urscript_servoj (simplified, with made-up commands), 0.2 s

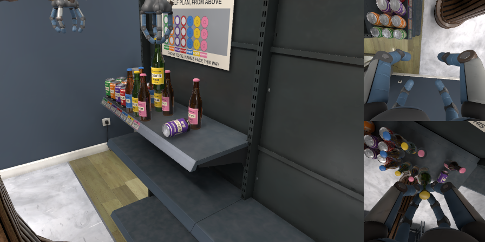R joints -65 90 79 98 -92 -101 78, 672 -32 383, 0 0 -100, -36 -93 1, 19, tips 0 -18 178, 19 0 178, 0 20 178, -20 1 179. L joints 100 106 -83 126 107 -86 78, 440 522 402, 0 0 -100, -63 -78 0, 100, tips 0 60 179, 59 0 179, 0 -60 179, -59 0 179. Torso joints 599. Base. Camera 62 -1096 502, 53 76 -38, 82 -57 1
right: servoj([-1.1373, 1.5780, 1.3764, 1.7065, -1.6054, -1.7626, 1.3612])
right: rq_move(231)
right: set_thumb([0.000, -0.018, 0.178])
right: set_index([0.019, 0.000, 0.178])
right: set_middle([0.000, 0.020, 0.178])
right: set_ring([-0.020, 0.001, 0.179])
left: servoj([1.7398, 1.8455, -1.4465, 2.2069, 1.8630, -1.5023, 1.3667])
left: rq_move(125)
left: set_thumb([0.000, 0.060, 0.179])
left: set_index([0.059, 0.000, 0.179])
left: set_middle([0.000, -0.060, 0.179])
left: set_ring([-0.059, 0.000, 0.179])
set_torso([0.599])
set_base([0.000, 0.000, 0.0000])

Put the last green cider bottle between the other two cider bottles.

right: servoj([-1.1709, 1.5927, 1.3765, 1.6241, -1.5961, -1.7663, 1.7305])
right: rq_move(250)
right: set_thumb([0.000, 0.009, 0.159])
right: set_index([-0.020, 0.001, 0.149])
right: set_middle([0.000, -0.019, 0.149])
right: set_ring([0.021, -0.001, 0.148])
left: servoj([1.7414, 1.8506, -1.4368, 2.2046, 1.8730, -1.5070, 1.3648])
left: set_thumb([0.000, 0.059, 0.179])
left: set_middle([0.000, -0.059, 0.179])
set_torso([0.595])
set_base([0.000, 0.000, -0.0004])
